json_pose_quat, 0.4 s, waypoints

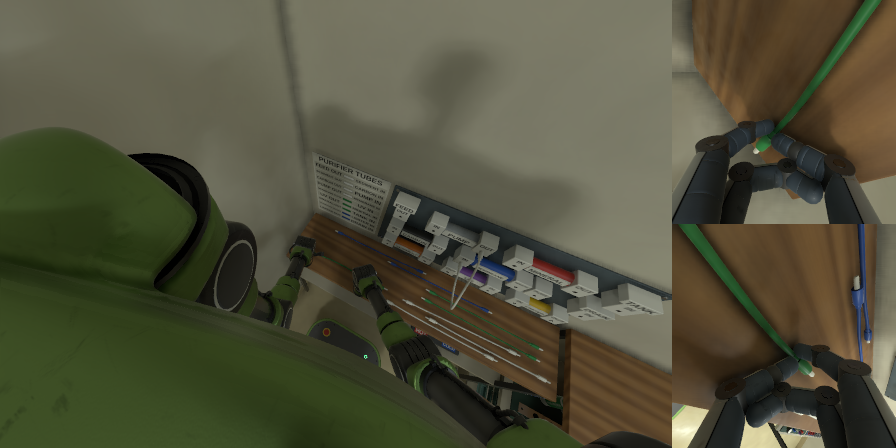R 398 -4 765, 43 -42 -80, 70 -41 58, 0, tips 0 6 138, 12 19 147, -12 -20 98. L 394 379 766, 43 42 -80, -70 -40 -59, 0, tips 0 -4 138, 12 -19 147, -12 21 98. Base. Camera 90 33 1795, 43 24 -87, 49 -87 0
{"right": {"position": [0.398, -0.004, 0.765], "rotation": [0.300, 0.834, 0.454, 0.093], "gripper": 0.000, "thumb": [0.000, 0.006, 0.138], "index": [0.012, 0.019, 0.147], "middle": [-0.012, -0.020, 0.098]}, "left": {"position": [0.394, 0.379, 0.766], "rotation": [0.303, -0.833, 0.454, -0.095], "gripper": 0.000, "thumb": [0.000, -0.004, 0.138], "index": [0.012, -0.019, 0.147], "middle": [-0.012, 0.021, 0.098]}, "base": [0.000, 0.000, 0.000]}

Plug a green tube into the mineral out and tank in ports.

{"right": {"position": [0.397, -0.004, 0.765], "rotation": [0.299, 0.834, 0.453, 0.094], "thumb": [0.000, 0.020, 0.128], "index": [0.012, -0.009, 0.133], "middle": [-0.012, -0.022, 0.098]}, "left": {"position": [0.393, 0.378, 0.765], "rotation": [0.301, -0.832, 0.455, -0.096], "thumb": [0.000, -0.017, 0.130], "index": [0.012, 0.009, 0.134], "middle": [-0.012, 0.022, 0.098]}, "base": [0.000, 0.000, 0.001]}
